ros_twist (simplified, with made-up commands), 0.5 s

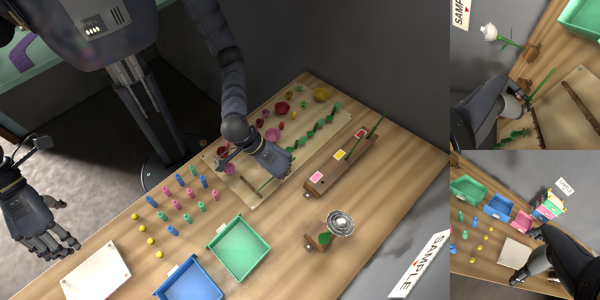R 430 -310 214, 0 0 -100, 100 0 0, 96, tips 15 -12 123, 21 106 124, 4 106 125, -13 107 122, -28 104 102. L 553 226 65, -3 39 -92, -98 -19 -5, 0, tips 15 -38 124, 16 -56 125, 7 -44 68, -10 -41 60, -21 -40 55. Base. Camera 772 -32 742, -48 21 -85, 54 84 -10

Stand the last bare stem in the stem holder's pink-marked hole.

right_twist: {linear: {x: 0.000, y: 0.000, z: 0.000}, angular: {x: 0.00, y: 0.00, z: 0.00}}
right_gripper: {position: 0.096}
right_thumb: {thumb_x: 0.000, thumb_y: 0.000, thumb_z: 0.000}
right_index: {index_x: 0.000, index_y: 0.000, index_z: 0.000}
right_middle: {middle_x: 0.000, middle_y: 0.000, middle_z: 0.000}
right_ring: {ring_x: 0.000, ring_y: 0.000, ring_z: 0.000}
right_little: {little_x: 0.000, little_y: 0.000, little_z: 0.000}
left_twist: {linear: {x: 0.034, y: 0.037, z: 0.074}, angular: {x: -0.52, y: -0.34, z: 0.26}}
left_gripper: {position: 0.000}
left_thumb: {thumb_x: 0.000, thumb_y: 0.000, thumb_z: 0.000}
left_index: {index_x: 0.000, index_y: 0.000, index_z: 0.000}
left_middle: {middle_x: 0.000, middle_y: 0.000, middle_z: 0.000}
left_ring: {ring_x: 0.000, ring_y: -0.001, ring_z: -0.003}
left_little: {little_x: 0.001, little_y: -0.001, little_z: -0.003}
cmd_vel: {linear: {x: 0.000, y: 0.000}, angular: {z: 0.000}}
